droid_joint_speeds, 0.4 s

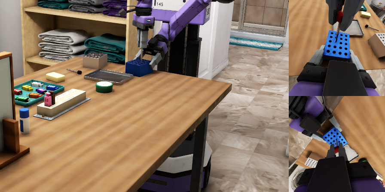R joints 95 14 85 75 62 106 71, 548 -10 125, 0 0 -100, 70 72 0, 15. L joints 109 9 42 116 -143 -72 151, 516 -8 38, 81 -25 -53, -30 -95 0, 75. Torso joints 705. Camera 2225 525 524, -90 -28 -33, -31 95 5

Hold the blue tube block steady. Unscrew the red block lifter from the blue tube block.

[0.14, -0.01, -0.18, 0.02, 0.21, -0.14, -2.03, 1.00, 0.00, 0.00, 0.00, 0.00, 0.00, 0.00, 0.00, 0.31, 0.000]
